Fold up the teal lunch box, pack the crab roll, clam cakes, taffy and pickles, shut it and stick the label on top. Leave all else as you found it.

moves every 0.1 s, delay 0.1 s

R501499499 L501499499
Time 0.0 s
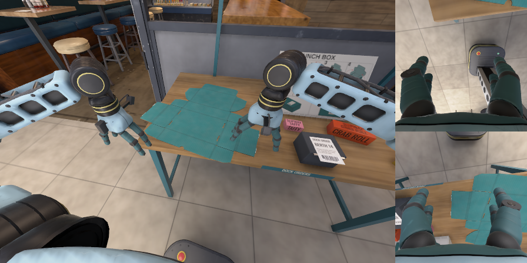C548 R545589323499600500405499532112t519434631i519566631m481566631r481434631e597545268 L442592322500600500595500469112t519566631i519434631m481434631r481566631e382553278 E518547

R501497499 L501497499
R500491499e500492500 L500490499e500490501
R500482498e500482500 L500481499e500482500
R500473498e499475500 L500473498e500474501
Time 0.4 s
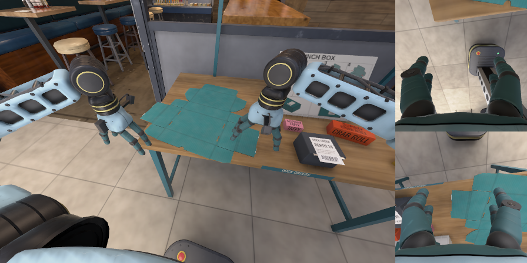C548 R545588323499600500405499532112t519434631i519566631m481566631r481434631e597545268 L442591321500600500595500469112t519566631i519434631m481434631r481566631e382554278 E518547

R501469498e499472500 L501469498e501471501
R501469499e499473501 L501469498e501471501
R501471499e499473501 L501471499e501472501
R501474499e499475500 L500474499e500473501
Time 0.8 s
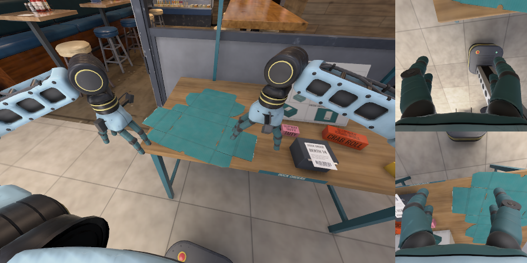C548 R545587323499600500405499532112t519434631i519566631m481566631r481434631e597545268 L442590321500600500595500469112t519566631i519434631m481434631r481566631e382554278 E518547

R500474499e500475500 L500474499e500473501
R500477498e500476500 L500477499e500474500
R500484498e500481500 L501483499e500479500
hold
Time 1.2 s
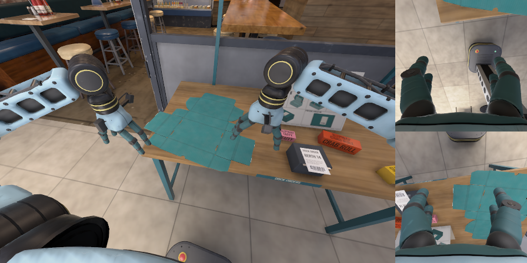C548 R544587323499600500405500532112t519434631i519566631m481566631r481434631e597545268 L442590322500600500595500469112t519566631i519434631m481434631r481566631e382554278 E518547

hold
hold
R501499499
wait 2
E492504
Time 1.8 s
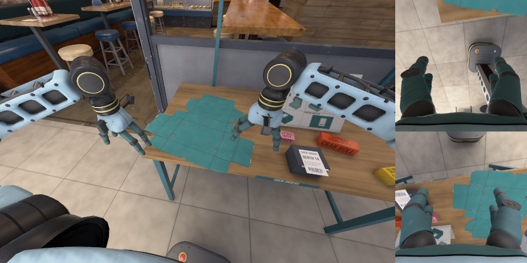C548 R545588323499600500405500532112t519434631i519566631m481566631r481434631e597544268 L442591322500600500595500469112t519566631i519434631m481434631r481566631e382553278 E518547

E469513
E444524
E430530
E439526
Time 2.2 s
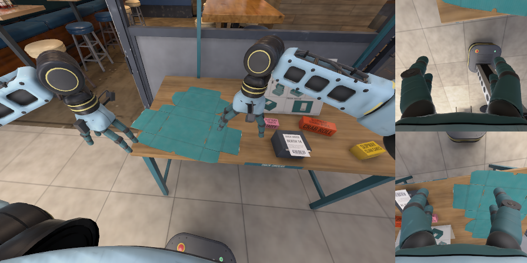C551 R530587329499600500402500518112t519434631i519566631m481566631r481434631e590543283 L429590313500600500599500483112t519566631i519434631m481434631r481566631e376552261 E510550

hold
hold
hold
hold
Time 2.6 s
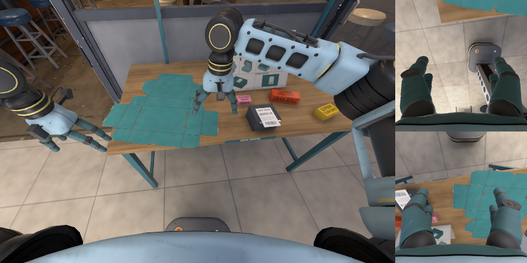C555 R513585334500600499400500501112t519434631i519566631m481566631r481434631e580542298 L416588301500600500600500500112t519566631i519434631m481434631r481566631e372550240 E500554

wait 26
Le500500500
Le500500500
Le500500500
Le500499500
Le500499500
R505506502 L505502503500506500500e501492505
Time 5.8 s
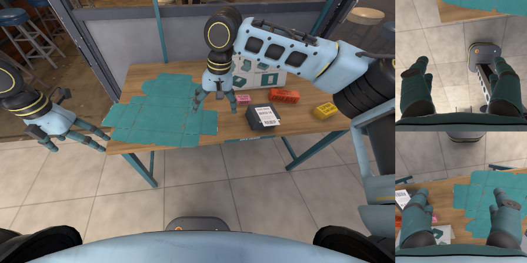C555 R512585334500600499400500500112t519434631i519566631m481566631r481434631e579541299 L415588301500600500600500500112t519566631i519434631m481434631r481566631e372550240 E500554

R514521509500502500500 L512508512500519500500
R524538517500504500500 L520514521501531500500
R533553525500505500500 L525518527501539501500
R537562528501505500500 L527519530501543500500
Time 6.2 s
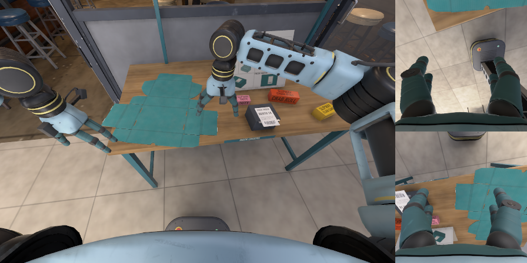C555 R517594338500600499400500503112t519434631i519566631m481566631r481434631e582545299 L420592306500600500597500477112t519566631i519434631m481434631r481566631e373546244 E500554

R539565530501506500500 L528519530501544500500
R539565529501506500500 L527519530501544500500
R538562528501505500500e504523497 L527519529502544500500
R535556524501505500500 L527519530502544499500
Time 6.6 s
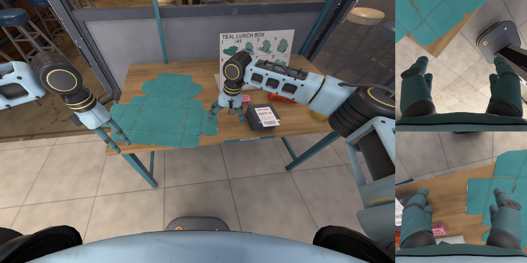C555 R530616349499600499401499510112t519434631i519566631m481566631r481434631e586555297 L428599316499600500573501432112t519566631i519434631m481434631r481566631e377535257 E500554

R528544520501504499500 L528519530501545499500
R520531514 L528519530501545500500
L528519530501545500500
R504506502501501500500 L527519530502544500500
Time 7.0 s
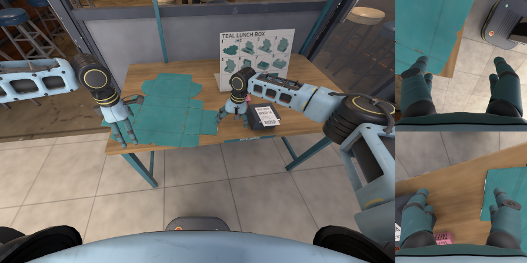C555 R539630355500600499401500514112t519434631i519566631m481566631r481434631e585560296 L437605326499600500529501404112t519566631i519434631m481434631r481566631e386530270 E500554

L527519530502544500500
L527519530502544500500
L527519530501544500500
L528519530501545500500
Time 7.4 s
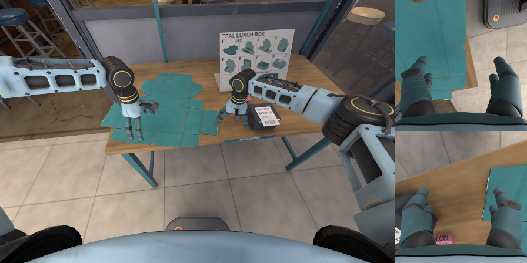C555 R539631356500600500401500515112t519434631i519566631m481566631r481434631e585561296 L446612337499600501477501403112t519566631i519434631m481434631r481566631e395531282 E500554

L528519530501545500500
L527519530502544500500
L527518530502544500500
L527519531501544502500
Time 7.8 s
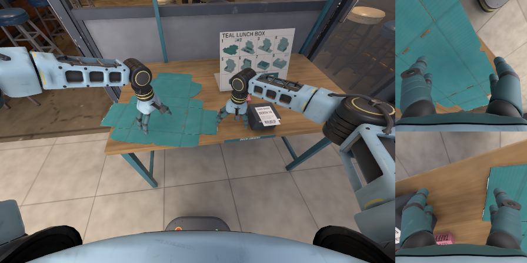C555 R539630356500600500401500515112t519434631i519566631m481566631r481434631e585560296 L455617347501600503432503427112t519566631i519434631m481434631r481566631e407531291 E500554

R500498499 L529520533499544504500
L531522537496544508500
L535523540493543511500
L536523542490541515500
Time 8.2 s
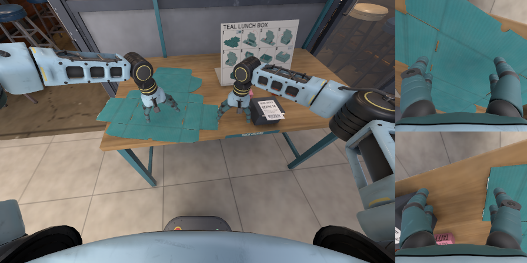C555 R539620356500600500401500515112t519434631i519566631m481566631r481434631e587556296 L462612355511598515405515473112t519566631i519434631m481434631r481566631e408530292 E500554

Re491470501 L538524542488538517500
L536524540484530520500
L532519536481519521500
hold
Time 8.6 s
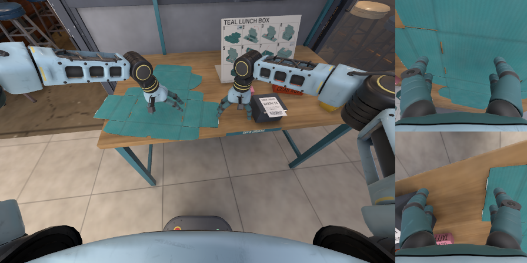C555 R539616356500600500401500515112t519434631i519566631m481566631r481434631e586547296 L465611359518596523402516507112t519566631i519434631m481434631r481566631e408531291 E500554

L530518533
hold
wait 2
L529517532
hold
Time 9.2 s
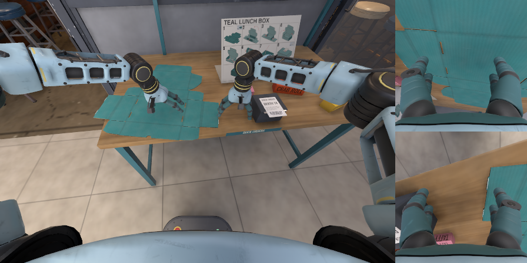C555 R539616356500600500401500515112t519434631i519566631m481566631r481434631e586545296 L465611359518595524402516510112t519566631i519434631m481434631r481566631e408531291 E500554

L500499499500500500500
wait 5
L498499499
L493495500501500501500
L485489500502500503500
L475482501503500505500e493487491
L465476500503499507500e490482487
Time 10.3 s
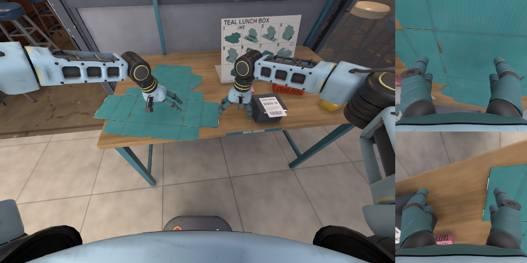C555 R539616356500600500401500515112t519434631i519566631m481566631r481434631e586545296 L463610360517595525402515510112t519566631i519434631m481434631r481566631e407531290 E500554

L456469499504499509500e487478481
L448463497504498510500e484476476
L441458493504498510500e481475470
L436455487504497510500e478475464
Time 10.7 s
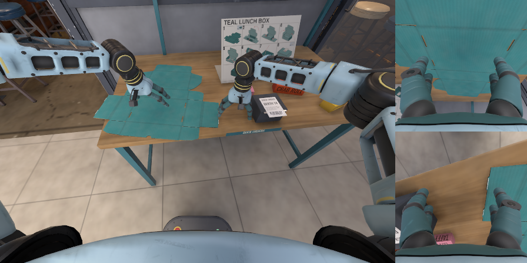C555 R539616356500600500401500515112t519434631i519566631m481566631r481434631e586546296 L449600360508595530401506510112t519566631i519434631m481434631r481566631e402523284 E500554

L432454481503496510500e476477458
L428455474502494509500e475481453
L426458468501492508500e475486449
L425465461500490506500e475493446
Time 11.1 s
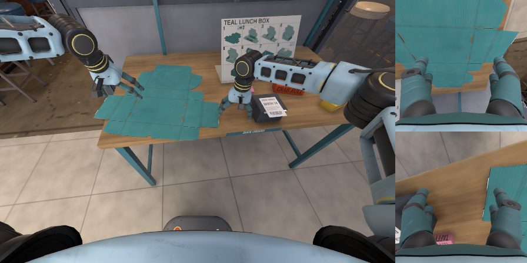C555 R539616356500600500401500515112t519434631i519566631m481566631r481434631e586546297 L426585355497594534400495505112t519566631i519434631m481434631r481566631e393515269 E500554

L425474456499487504500e475500446
L429485452498485502500e476508447
L437497450497485499500e477516451
L450508450495487496500e479524456
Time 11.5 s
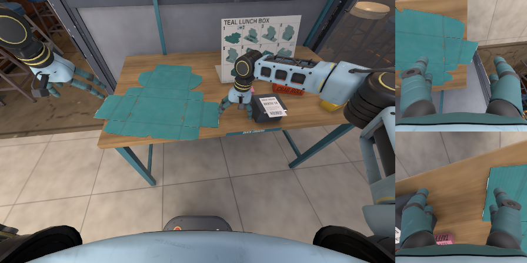C555 R539616356500600500401500515112t519434631i519566631m481566631r481434631e586546297 L400575341488593534401491492112t519566631i519434631m481434631r481566631e384515250 E500554

L465517453494490494500e481531463
L481523458493493492500e483536471
L496528465492497491500e485539480
L509530471492500491500e487541489
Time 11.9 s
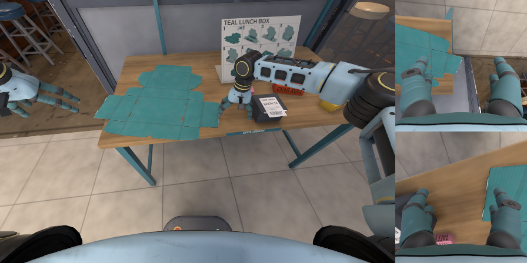C555 R539616356500600500401500515112t519434631i519566631m481566631r481434631e586546297 L386579326492596528402497480112t519566631i519434631m481434631r481566631e377526235 E500554

L520531477492504492500e489543498
L528529483492507493500e492542506
L533525488492509495500e494539514
L536520492492511496500e496533520
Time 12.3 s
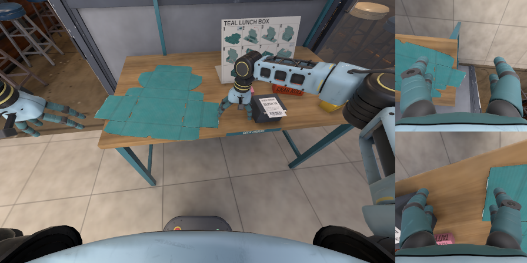C555 R539616356500600500401500515112t519434631i519566631m481566631r481434631e586546297 L391590317502598520402506483112t519566631i519434631m481434631r481566631e373539232 E500554

L536514495493512498500
L535511496494513500500
L531507497495513502500
L528504497496512503500e502512523
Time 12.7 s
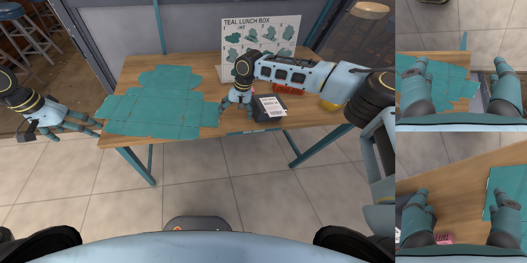C555 R539616356500600500401500515112t519434631i519566631m481566631r481434631e586545297 L403596315507599510400508495112t519566631i519434631m481434631r481566631e372548238 E500554

L524502498496511504500e503507521
Re499501501 L519501498497509504500e503502519
L515500498498508504500e503501516
L511499498499506503500e502501512
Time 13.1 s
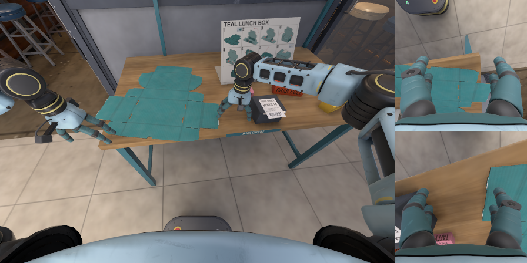C555 R539618356500600500401500515112t519434631i519566631m481566631r481434631e586547297 L411600314504600505400504509112t519566631i519434631m481434631r481566631e372553245 E500554

L508498499499504503500e502501509
L505498499
L502499499500501501500
hold
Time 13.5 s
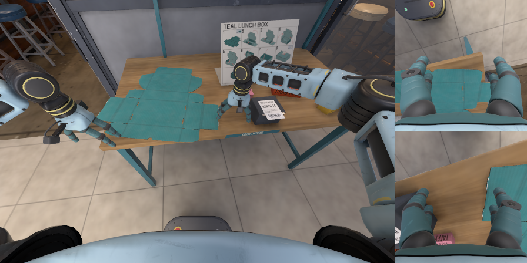C555 R539620356500600500401500515112t519434631i519566631m481566631r481434631e586549297 L414601314500600503401500514112t519566631i519434631m481434631r481566631e373555248 E500554

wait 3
L501499498
L502498498
hold
hold
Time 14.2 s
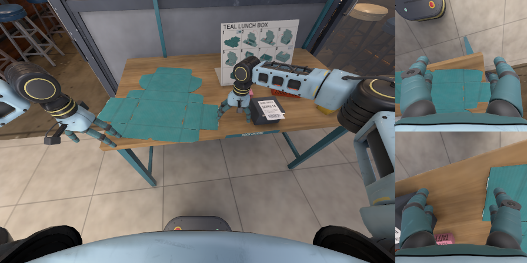C555 R539621356500600500401500515112t519434631i519566631m481566631r481434631e586549297 L414602314500600503401500515112t519566631i519434631m481434631r481566631e373555248 E500554

hold
hold
R501495499e499497501 L501495499e500497501
R501487499e499489501 L501488499e500489501
R501479499e499480501 L501479498e500480501
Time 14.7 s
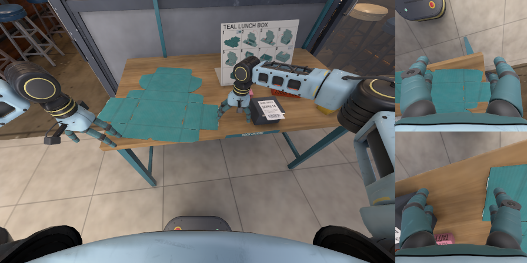C555 R539621356500600500401500515112t519434631i519566631m481566631r481434631e586549297 L414601314501600503401500515112t519566631i519434631m481434631r481566631e373555248 E500554

R501474499e499475501 L500474498e500476501
R501474499e498475501 L500473498e500475501
R500479499e498479501 L500478499e500479502
R500488499
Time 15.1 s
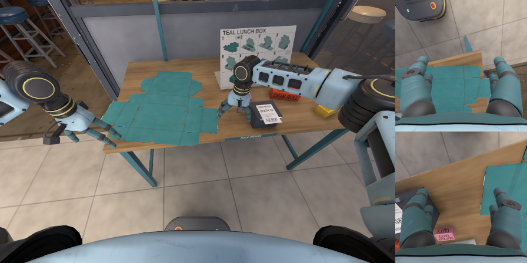C555 R539620356500600500401500515112t519434631i519566631m481566631r481434631e586549297 L414601314501600503401500515112t519566631i519434631m481434631r481566631e373555248 E500554

hold
hold
L501499499
hold
hold
